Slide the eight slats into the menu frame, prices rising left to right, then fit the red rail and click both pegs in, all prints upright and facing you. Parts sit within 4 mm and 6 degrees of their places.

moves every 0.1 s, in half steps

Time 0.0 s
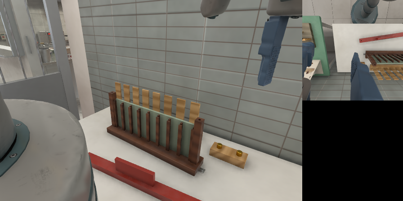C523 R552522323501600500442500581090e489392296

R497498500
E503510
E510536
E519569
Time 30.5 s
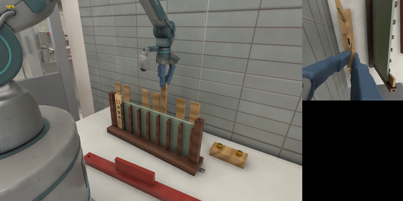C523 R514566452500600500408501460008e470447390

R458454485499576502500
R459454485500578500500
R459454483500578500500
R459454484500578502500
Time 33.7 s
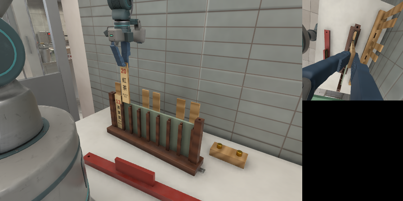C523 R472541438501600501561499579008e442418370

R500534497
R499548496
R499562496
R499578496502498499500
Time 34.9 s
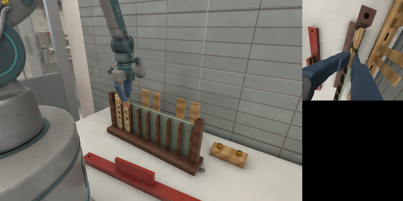C523 R472581438501600501560498580008e451437391

hold
hold
R499504496500500500517
hold
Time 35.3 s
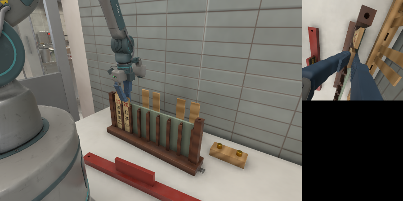C523 R472581438501600502560498580012e451437392

hold
hold
R499496498
R501494502
R501486502
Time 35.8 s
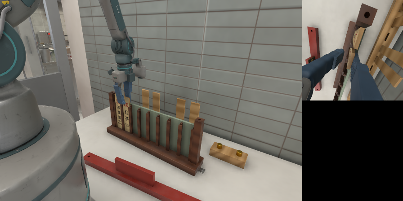C523 R472582439501600501560498580025e451437392

R503476500
R500458500500498500500
R498434504500492500500
R492430519500474500500
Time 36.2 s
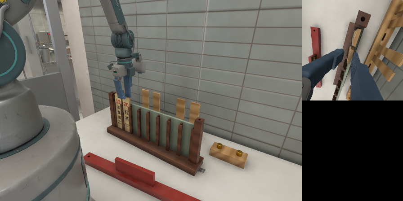C523 R472574439501600501559498581025e449433388

R485452538500448500500
R480478555500430500500
R480490559498424501500
R479492557500424500500
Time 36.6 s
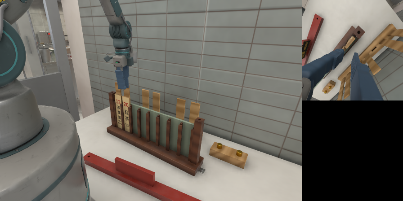C523 R469567448501600501524498597025e446433390

R477494557500426500500
R478496557500426502500
R478500556500424502500
R480504557502424500500
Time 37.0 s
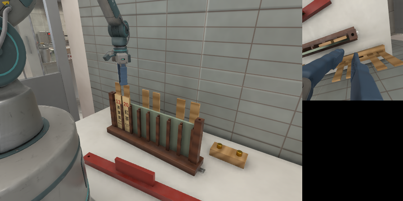C523 R464567462500600500463500593025e444438396

R480506556502424501500
R478510554502424501500
R478510554502424501500
R479510556501424501500
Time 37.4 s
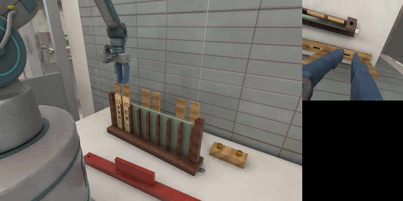C523 R460569475500600501419499559025e442445403

R480510557500424500500
R478512557502424499500
R477512555502424499500
R479510554502424500500
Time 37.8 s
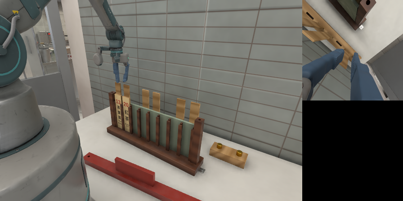C523 R456572486500600500401500514025e439455410

R480510556502426500500
R478512557502426500500
R478512557500424500500
R481510553500426500500
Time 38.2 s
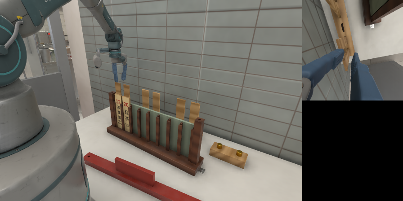C523 R451575500500600500412500453025e437467416

R481508549502434501500
R486506537502448501500
R491504522503466500500
R495500510503482500500
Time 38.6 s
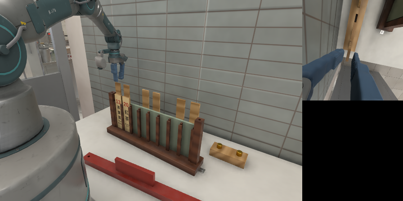C523 R448577508500600500435500424025e435477420

R497498503500492500500
R497498500
hold
hold
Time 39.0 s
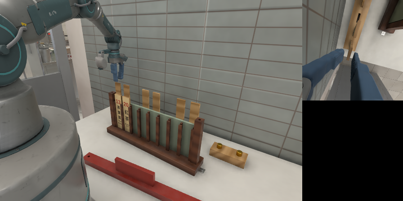C523 R447577509500600500439500421025e435479421

hold
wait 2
R501496494
hold
hold
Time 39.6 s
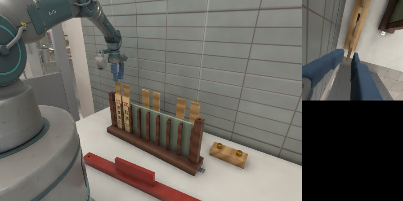C523 R448577509500600500439500421025e435479421

hold
R499504498
R500514500502498499500
R500530500
R500538500
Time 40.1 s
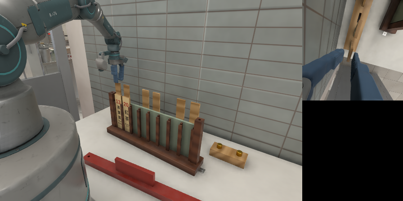C523 R448581510500600500440500420025e435481422

R501534502
R504520502501500502475
R503508498
hold
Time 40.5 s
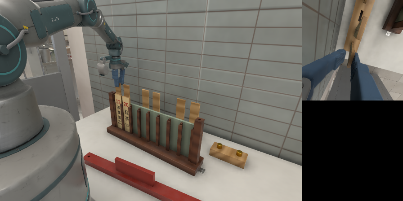C523 R448586511499600500440500420011e436486423

hold
R499494498
R499484498
R499468496502502499500
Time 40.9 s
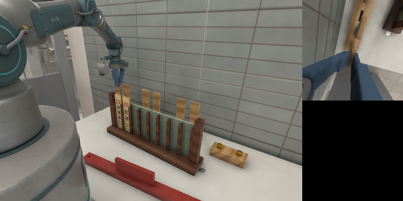C523 R448586511499600500440500420008e436486423

R501438492502508499500
R502412483500518500500
R508408463500542500500
R514416443498564501500
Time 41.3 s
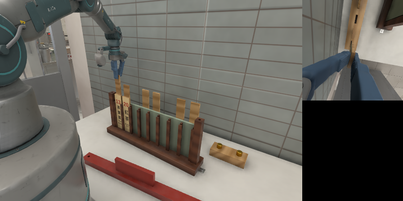C523 R449573509500600501432501427008e436472418

R517420433499576501500
R515422432497580500500
R513424432498580499500
R515426433498580499500
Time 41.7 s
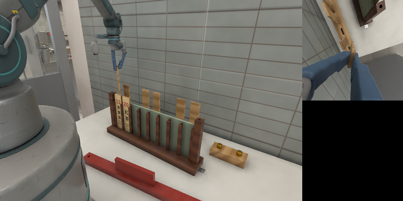C523 R452557495500600501403500474008e437451408

R515424432498580502500
R517424431498580502500
R515424432500580500500
R516424432500580500500
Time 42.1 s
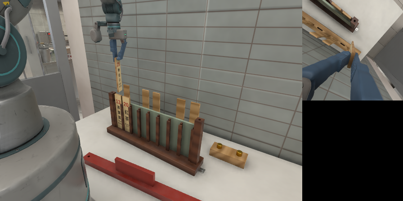C523 R456540480500600502408499539008e437435395

R519430431498580501500
R523438430498580501500
R528452427498580501500
R533462425500580500500
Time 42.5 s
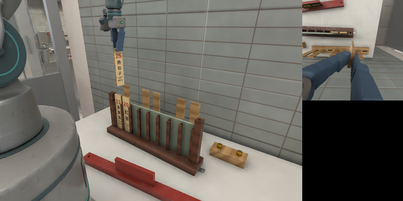C523 R460528465500600502445498583008e438424381

R540478421498580499500
R547488418498580499500
R552498415500580500500
R553500415500580500500
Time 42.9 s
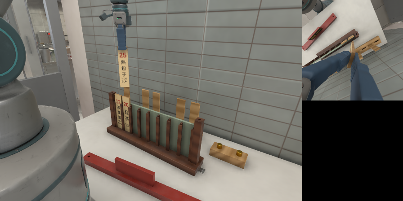C523 R470525449500600502501498600008e439418369

R551502414498580500500
R550506417498576498500
R541526431499562498500
R530544451499544498500
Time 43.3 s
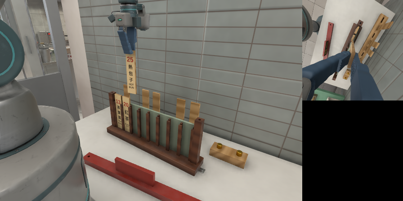C523 R480528433500600502552498586008e442414361

R514546473499524498500
R503532490
R498516497
R498506497
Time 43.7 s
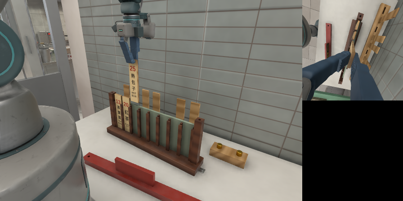C523 R482536430501600501561498579008e444415363

hold
R500498497
hold
hold
R499506498
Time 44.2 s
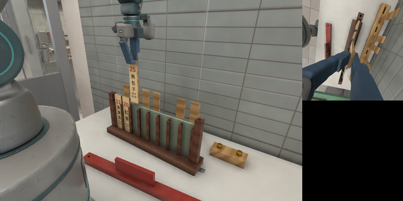C523 R482537430501600501560498580008e444416363

R498516497
R498526497
R498532497
R499540498
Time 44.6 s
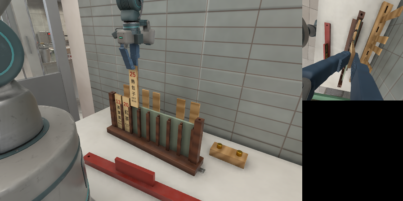C523 R482543430501600501560498580008e445417366

R499550498
R499570498500500500500
R499588498
R500598497
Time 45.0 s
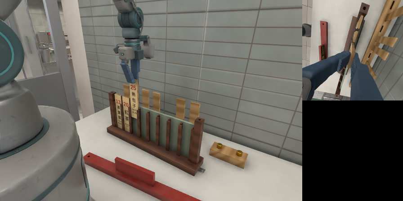C523 R482559430501600501560499580008e450423374

R500600497
R499594496
R498582497
R498558497
